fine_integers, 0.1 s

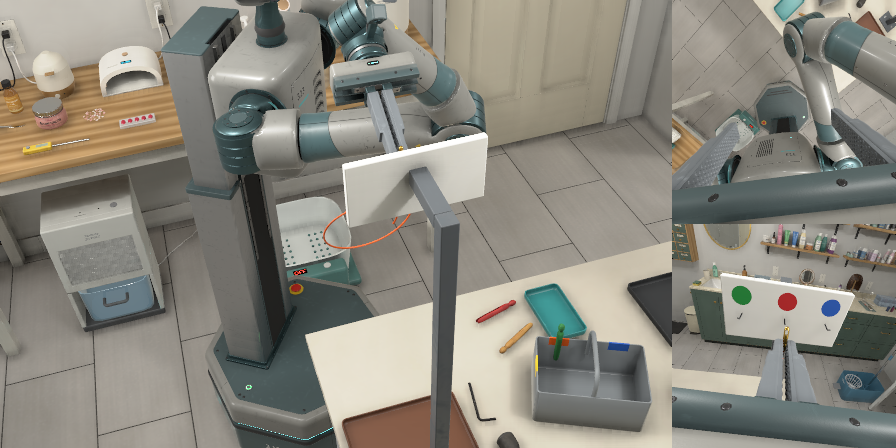R 466 -500 673, 47 -81 -33, -86 -51 1, 5. L 356 -67 734, 0 0 -100, 0 -100 0, 128. Camera 703 -1360 1350, -28 69 -67, 95 31 -7
46553,-50010,67313,18944,-10724,13296,467,35650,-6652,73364,31411,22,-25,12800

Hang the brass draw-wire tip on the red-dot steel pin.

47230,-51031,67233,18909,-10687,13415,0,35637,-6660,73368,31407,25,-5,12800
